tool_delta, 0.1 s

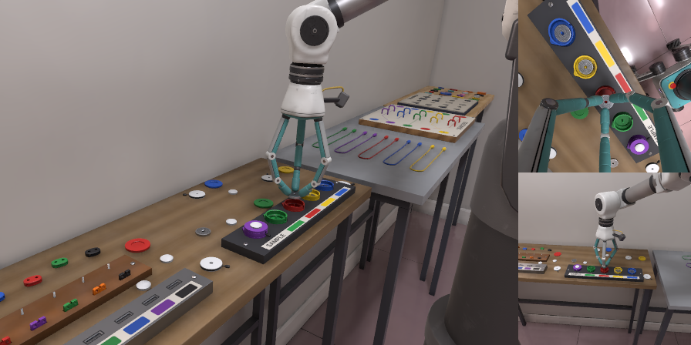R 87 320 768, 0 100 0, -12 0 -99, 14, tips 0 -10 198, 13 8 199, -13 8 199. Base. Camera 374, 2 35 93, 100 -6 0

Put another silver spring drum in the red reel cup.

R502502507500501500486t500509497i488494496m512493495 B500500500
